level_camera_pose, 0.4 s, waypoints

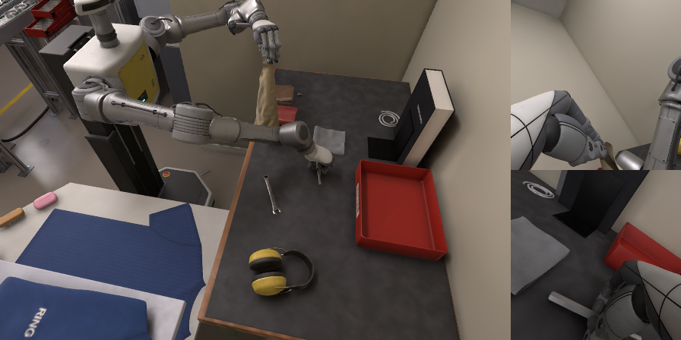R 235 887 708, 1 100 7, 99 0 -16, 0, tips 18 40 123, 19 62 124, 7 49 67, -11 46 60. L 38 533 886, 19 70 -69, -28 71 65, 0, tips 18 -45 135, 18 -56 136, 6 -48 132, -11 -51 132. Base. Camera 1820, -1 78 62, 100 1 0
R559722427501600507599500484000t500500500i500500500m500500500r500500500 L510633472519570431472571565000t500500500i500500500m500500500r500500500 B500500500

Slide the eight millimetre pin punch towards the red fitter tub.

R559722427501600507598500481000t498508496i501493497r500500502 L512633471519570431472571565000t504471487i503518493m500501500
